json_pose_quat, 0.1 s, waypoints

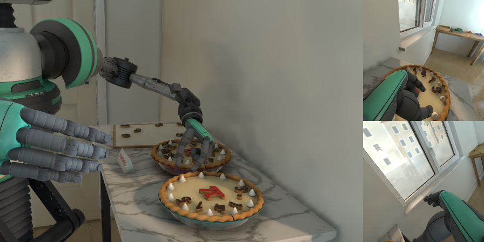R 419 -284 327, 35 85 -39, 93 -35 7, 96, tips 15 -12 123, 21 106 124, 4 106 125, -13 107 122, -28 104 102. L 405 203 107, -18 -66 -73, -97 26 1, 20, tips 15 -22 124, 15 -71 125, 6 -43 74, -10 -40 66, -21 -39 60. Base. Camera 704 -654 473, -34 90 -27, 93 36 3
{"right": {"position": [0.419, -0.284, 0.327], "rotation": [0.289, -0.674, -0.489, -0.471], "gripper": 0.096, "thumb": [0.015, -0.012, 0.123], "index": [0.021, 0.106, 0.124], "middle": [0.004, 0.106, 0.125], "ring": [-0.013, 0.107, 0.122], "little": [-0.028, 0.104, 0.102]}, "left": {"position": [0.405, 0.203, 0.107], "rotation": [0.296, 0.568, -0.735, 0.222], "gripper": 0.020, "thumb": [0.015, -0.022, 0.124], "index": [0.015, -0.071, 0.125], "middle": [0.006, -0.043, 0.074], "ring": [-0.010, -0.040, 0.066], "little": [-0.021, -0.039, 0.060]}, "base": [0.000, 0.000, 0.000]}

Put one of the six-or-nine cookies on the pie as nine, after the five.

{"right": {"position": [0.420, -0.285, 0.326], "rotation": [0.289, -0.675, -0.489, -0.471]}, "left": {"position": [0.388, 0.252, 0.107], "rotation": [0.302, 0.588, -0.710, 0.243], "middle": [0.006, -0.043, 0.073], "ring": [-0.009, -0.040, 0.065], "little": [-0.021, -0.040, 0.059]}, "base": [-0.001, 0.000, -0.001]}
